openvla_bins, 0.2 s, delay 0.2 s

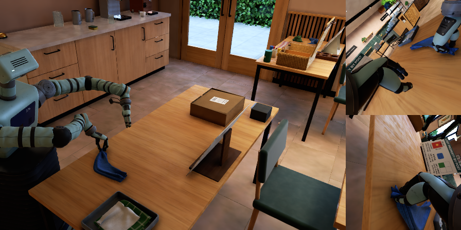R -391 195 1546, 1 97 24, 99 -4 12, 2, tips 13 28 105, 18 42 105, 5 43 106. L -264 57 1598, 3 94 35, -35 -32 88, 19, tips 13 -24 105, 17 -55 105, 3 -55 105. Base. Camera 968, 2 -87 -50

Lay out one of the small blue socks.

128 125 126 139 128 129 0 128 128 128 128 128 128 128 128 128 128 128 128 128 128 128 59 128 128 128 128 128 128 128 128 128 128 128 128
